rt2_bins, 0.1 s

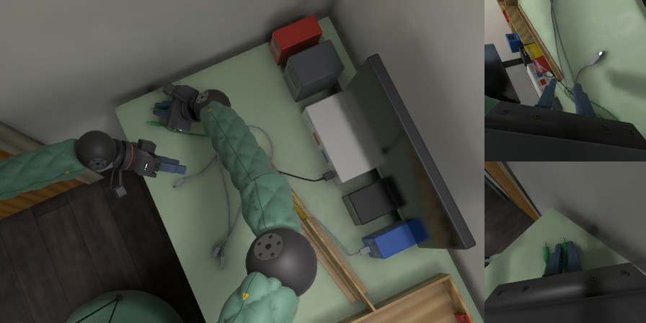R 829 141 816, -16 71 -68, 98 22 0, 10. L 703 16 896, 26 -77 -58, 20 63 -75, 34. Base. Camera 597 -188 2133, 15 5 -99, 42 -91 2

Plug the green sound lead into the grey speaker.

0 128 128 132 128 128 127 254 128 128 128 128 128 128 176 128 128 128
